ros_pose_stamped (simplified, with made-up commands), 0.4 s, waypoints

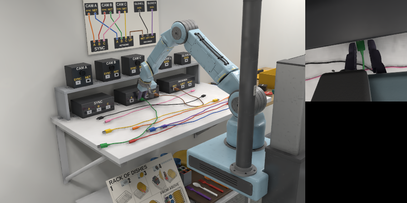R 729 13 904, 46 0 -89, 1 -100 0, 22. Base. Camera -605 1013 1401, 74 -60 -30, -64 -77 -4
pose: {position: {x: 0.7286, y: 0.0131, z: 0.9036}, orientation: {x: -0.971, y: -0.004, z: -0.239, w: 0.001}}
gripper: {position: 0.0218}
base: {forward: 0.0000, left: 0.0000, turn_left: 0.000}

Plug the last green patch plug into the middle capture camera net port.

pose: {position: {x: 0.6771, y: 0.0366, z: 0.9505}, orientation: {x: -0.970, y: -0.075, z: -0.233, w: 0.018}}
